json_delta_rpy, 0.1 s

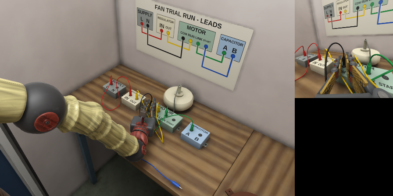R 801 92 896, 84 54 -7, 55 -84 0, 10. Base. Camera 264 -442 1597, 52 54 -66, 73 -69 1

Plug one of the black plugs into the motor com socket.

{"arm": {"position": {"x": -0.1, "y": 0.1, "z": -2.9}, "grip": 0.00}}
